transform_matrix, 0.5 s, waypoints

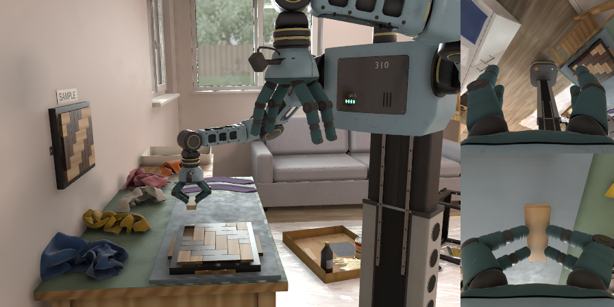R 319 -526 60, -1 -1 -100, 77 -64 0, 20, tips 19 -18 108, 19 18 109, -19 18 109, -19 -18 109. L 560 108 396, 0 0 -100, 0 -100 0, 112, tips 19 66 131, 19 -66 131, -19 -66 131, -19 66 131. Camera 1074 537 491, -65 -74 -20, -75 66 -2
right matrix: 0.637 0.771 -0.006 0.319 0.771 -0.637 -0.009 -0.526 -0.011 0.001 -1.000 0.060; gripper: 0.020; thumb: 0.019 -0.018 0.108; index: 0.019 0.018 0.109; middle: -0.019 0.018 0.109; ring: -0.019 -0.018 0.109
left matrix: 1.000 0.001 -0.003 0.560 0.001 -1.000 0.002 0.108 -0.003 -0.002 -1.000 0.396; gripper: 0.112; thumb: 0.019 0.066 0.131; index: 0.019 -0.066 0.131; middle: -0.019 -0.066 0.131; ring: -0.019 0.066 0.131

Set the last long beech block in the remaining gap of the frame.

right matrix: 0.636 0.771 -0.001 0.400 0.771 -0.636 -0.004 -0.431 -0.004 0.002 -1.000 0.060; gripper: 0.005; thumb: 0.019 -0.011 0.104; index: 0.019 0.008 0.102; middle: -0.019 0.006 0.101; ring: -0.019 -0.007 0.102
left matrix: 1.000 0.003 -0.003 0.560 0.003 -1.000 0.000 0.108 -0.003 0.000 -1.000 0.396
